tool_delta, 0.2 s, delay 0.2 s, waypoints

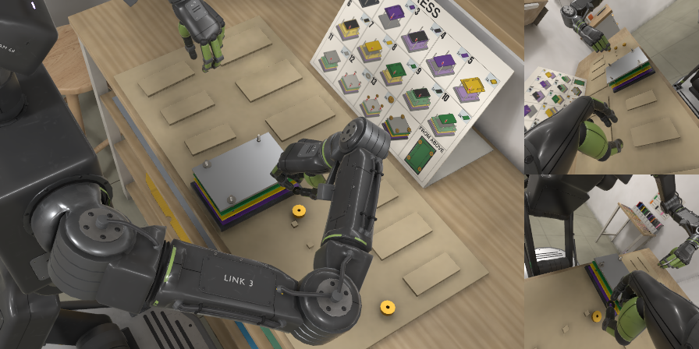R 60 1077 731, -1 100 0, -88 -1 47, 4, tips 18 32 107, 18 60 108, 7 43 71, -10 41 63, -21 39 57. L -135 1062 1060, 0 100 0, -72 0 70, 30, tips 15 -25 125, 24 -69 126, 6 -70 126, -10 -40 66, -21 -39 60. Base. Camera 1191, 0 81 58, 100 0 0

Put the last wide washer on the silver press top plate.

R452566500500500500497t499501499i500498499m500500500r500500500l500500499 L500500500500500500499t500499499i500500500m500500500l500500500 B500500500
